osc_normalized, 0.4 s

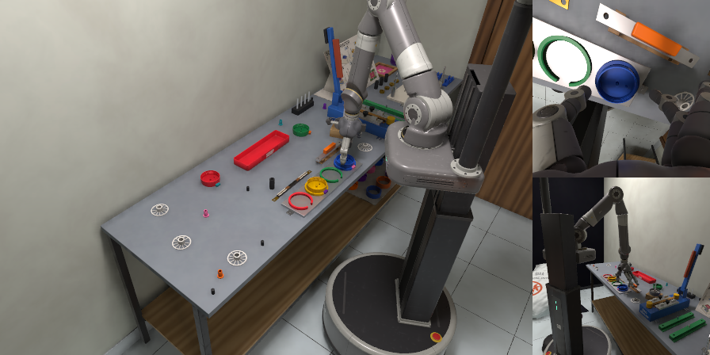R 284 -280 877, 0 -2 -100, -17 -98 2, 102, tips 0 -64 176, 30 124 158, 0 60 179, -30 124 158. Base. Camera 355 1282 1949, 14 -77 -62, -98 -18 0

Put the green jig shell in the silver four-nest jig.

[0.334, -0.353, 0.175, 0.000, -0.002, -0.337, -0.32, 0.000, 0.000, 0.000, 0.000, 0.000, 0.000, 0.000, 0.000, 0.000, 0.000, 0.000, 0.000, 0.000, 0.000, 0.000]
